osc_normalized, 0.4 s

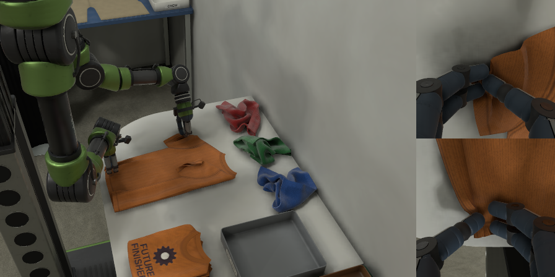R 173 121 18, 0 0 -100, 8 -100 0, 4, tips 0 -10 144, 12 11 147, -12 11 147. L 477 226 16, 0 0 -100, 8 -100 0, 0, tips 0 5 142, 12 -5 144, -12 -7 145. Base. Camera 147 -1087 1152, 23 72 -65, 95 -30 0

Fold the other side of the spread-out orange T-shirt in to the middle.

[0.004, -0.002, 0.000, 0.000, 0.000, 0.000, 1.00, 0.000, 0.119, -0.054, 0.000, -0.098, -0.042, 0.000, -0.101, -0.039, 0.000, 0.000, 0.000, 0.000, 0.000, 0.000, 1.00, 0.000, -0.022, -0.012, 0.000, 0.025, -0.010, 0.000, 0.023, -0.006, 0.000, 0.000, 0.000]
